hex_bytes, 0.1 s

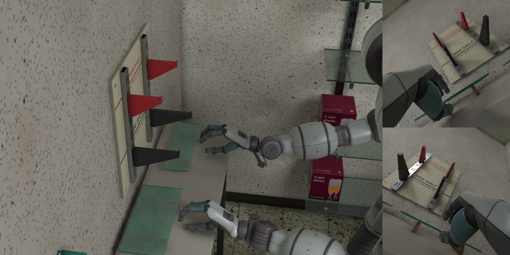R 55 1195 1637, -90 42 7, -42 -90 11, 30, tips 22 33 153, 30 84 155, 6 83 155. L -18 1213 1235, -88 45 15, 44 89 -9, 31, tips 22 -32 153, 30 -83 155, 6 -84 154. Base. Camera 1256, 0 56 83, 100 0 0

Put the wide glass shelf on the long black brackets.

7E57F582D8237B17E2BE2800800800800800800800800800800800800800800800BD8800800800800800800800800800800800800
